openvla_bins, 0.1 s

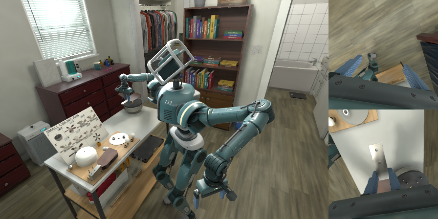R -332 -82 1539, 4 87 50, -87 -21 44, 26. L 185 372 702, 3 87 49, -94 19 -29, 110. Base. Camera 906, -4 -87 -49

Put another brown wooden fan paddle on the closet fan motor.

131 116 143 128 129 128 0 128 128 128 128 128 128 255 128 128 128
